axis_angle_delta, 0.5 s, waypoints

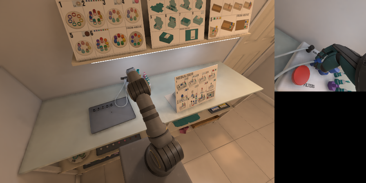R 682 -43 102, 3 -4 -100, 95 -32 4, 10, tips 14 28 104, 21 49 105, 8 50 105. Base. Head -19 49. Camera 14 134 735, 63 -21 -75, -32 -95 0

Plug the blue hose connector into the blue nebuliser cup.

position: 0.1 0.0 1.5; rotation: -0.36 0.15 0.92 0.6; gripper: 1.6; thumb: 0.0 -0.4 0.0; index: 0.0 0.4 0.0; middle: 0.1 0.4 0.0
base: 0.0 0.0 0.0
